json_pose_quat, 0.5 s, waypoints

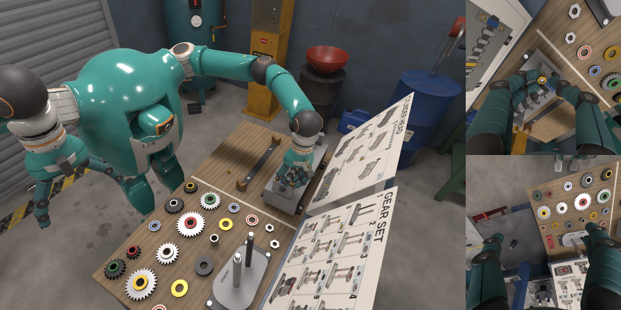R 418 -319 1205, 0 0 -100, 0 100 0, 126, tips 0 -75 146, 12 74 147, -12 74 147. L 607 186 980, -1 0 -100, -61 -79 1, 15, tips 0 17 146, 12 -15 147, -12 -14 147. Base. Camera 845 -343 1629, -49 52 -70, 72 69 1
{"right": {"position": [0.418, -0.319, 1.205], "rotation": [0.000, 0.000, 1.000, 0.002], "gripper": 0.126, "thumb": [0.000, -0.075, 0.146], "index": [0.012, 0.074, 0.147], "middle": [-0.012, 0.074, 0.147]}, "left": {"position": [0.607, 0.186, 0.980], "rotation": [0.002, 0.947, -0.321, -0.002], "gripper": 0.015, "thumb": [0.000, 0.017, 0.146], "index": [0.012, -0.015, 0.147], "middle": [-0.012, -0.014, 0.147]}, "base": [0.000, 0.000, 0.000]}

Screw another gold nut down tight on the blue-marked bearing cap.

{"left": {"position": [0.610, 0.186, 0.980], "rotation": [0.000, 0.970, 0.242, -0.005], "gripper": 0.017, "thumb": [0.000, 0.018, 0.146], "index": [0.012, -0.017, 0.147], "middle": [-0.012, -0.016, 0.147]}}
